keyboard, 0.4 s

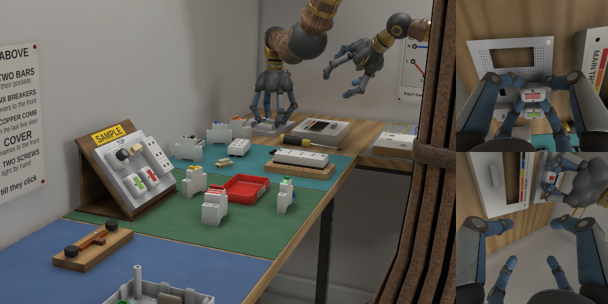R 399 341 2108, -49 69 53, -21 -69 70, 109, tips 0 -64 179, 64 0 179, 0 65 179, -64 0 179. L 168 492 2101, 1 100 0, 96 -1 27, 54, tips 0 38 177, 35 1 177, -1 -35 177, -35 0 177. Camera 526, 1 28 96, 100 -3 0

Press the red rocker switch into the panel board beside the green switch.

L> a1 f1 x15 thumb 0 3 1 index 4 1 2 middle 0 -5 2 ring -5 0 2
